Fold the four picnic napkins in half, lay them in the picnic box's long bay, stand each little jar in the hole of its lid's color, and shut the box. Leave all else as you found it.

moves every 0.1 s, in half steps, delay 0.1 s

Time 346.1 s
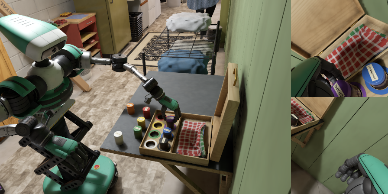C533 R424661388514599497597486481034t515522624i521571625m504572625r487572622l473573609e309626388 L518691478502600501406501533036t515484624i522433626m504433626r488440622l472438610e449641559

L500502500
hold
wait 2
L500502500
L500504500
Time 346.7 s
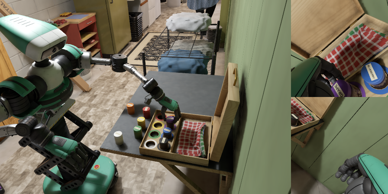C533 R424661388514599497597486481034t515522624i521571625m504572625r487572622l473573609e309626388 L518691478502600501406501533036t515484624i521433626m503433626r488440622l472438610e449641559

L498508501
L499508502
L499510502
L500508500t500484498m501508497
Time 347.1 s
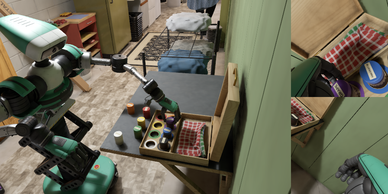C533 R424661388514599497597486481034t515522624i521571625m504572625r487572622l473573609e309626388 L518693478502600501406501533036t516484624i521433626m503433626r488440622l472438610e449642559

L500508500
L500506500
hold
hold
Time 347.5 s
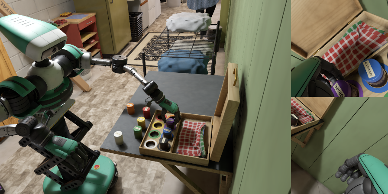C533 R424661388514599497597486481034t515522624i521571625m504572625r487572622l473573609e309626388 L518695478502600501406501533036t515485624i521433626m504433625r488440622l472438610e449643559

hold
Lt500492499i499504499m500504499
Lt501500500i500501500m500501500
Lt500501500i500499500m500499500r500499500l500499500
Lt500501500i500498500m500498500r500498500l500498500
